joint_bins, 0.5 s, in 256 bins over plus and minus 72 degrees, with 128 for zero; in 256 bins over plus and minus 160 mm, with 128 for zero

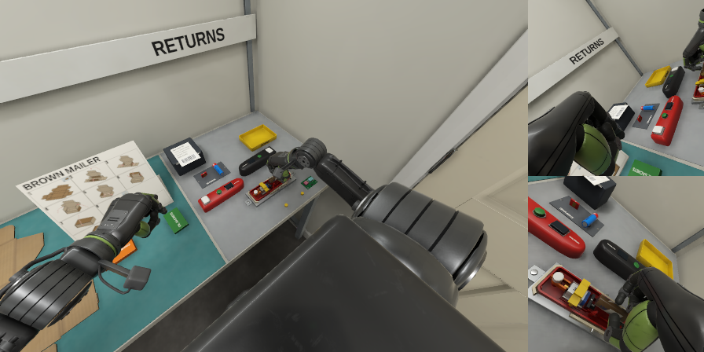R joints -12 39 12 124 36 -75 13, 386 -353 44, 0 1 -100, 100 1 0, 6, tips 18 32 107, 18 61 108, 6 44 65, -10 42 58, -22 41 53. L joints 45 45 -62 136 23 -52 44, 406 15 180, 33 -35 -88, -63 61 -48, 0, tips 21 -44 80, 17 -47 124, 6 -44 74, -10 -40 66, -22 -38 60. Torso joints 451. Base. Head -39 52. Camera 81 -48 594, 49 -39 -78, -62 -78 0

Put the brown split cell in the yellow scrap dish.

134 132 130 131 132 120 132 0 128 128 128 128 128 128 128 128 128 128 128 128 128 128 128 128 128 128 128 128 128 128 0 128 128 128 128 128 128 128 128 128 128 128 128 128 128 128 128 128 128 128 128 128
